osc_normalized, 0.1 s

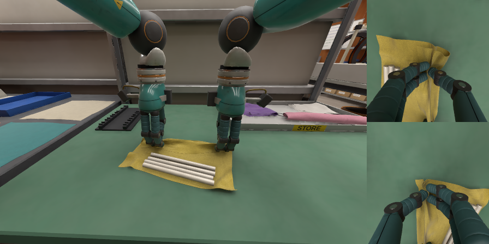R 470 -98 18, -2 0 -100, -100 5 2, 0, tips 0 -8 146, 12 5 147, -12 5 147. L 491 67 19, -3 0 -100, 98 -18 -3, 0, tips 0 9 146, 12 -5 148, -12 -6 148. Base. Head 0 26. Camera 199 0 212, 90 0 -43, 0 -100 0

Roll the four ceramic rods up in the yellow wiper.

[0.000, 0.000, 0.000, 0.000, 0.000, 0.000, 1.00, 0.000, 0.000, 0.000, 0.000, 0.000, 0.000, 0.000, 0.000, 0.000, -0.001, -0.002, 0.004, 0.000, 0.000, 0.000, 1.00, 0.000, -0.010, -0.004, 0.000, 0.009, -0.001, 0.000, 0.008, -0.002, 0.000, 0.000, 0.000, 0.000, 0.000]
